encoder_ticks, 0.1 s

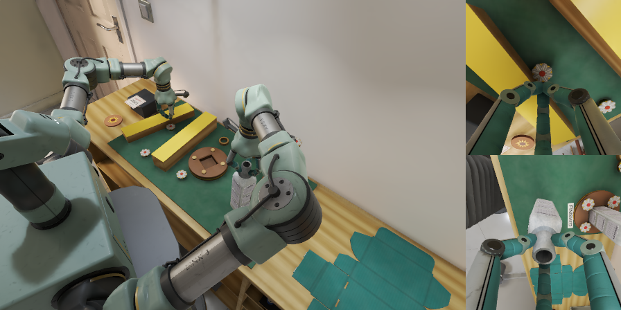R joints 119 8 -104 85 -91 100 -122, 479 22 289, 0 1 -100, 95 -30 0, 23, tips 0 -18 145, 17 11 146, -16 12 146. L joints 109 77 -122 83 -111 92 -110, 426 576 96, 0 -2 -100, 6 -100 2, 0, tips 0 6 147, 6 -4 148, -7 -4 147. Torso joints 326. Base. Camera 180 -366 898, 36 55 -75, 86 -50 4
3405,2137,862,3017,1012,3190,665,23,0,-18,145,17,11,146,-16,12,146,3292,2923,662,2990,788,3099,792,0,0,6,147,6,-4,148,-7,-4,147,326,0,0,2048

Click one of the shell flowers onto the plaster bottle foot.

3418,2216,833,3022,1005,3208,693,8,2,1,136,-7,-4,130,7,-1,132,3260,2919,664,2986,795,3060,815,0,0,1,145,0,0,144,-3,-2,144,326,0,0,2048
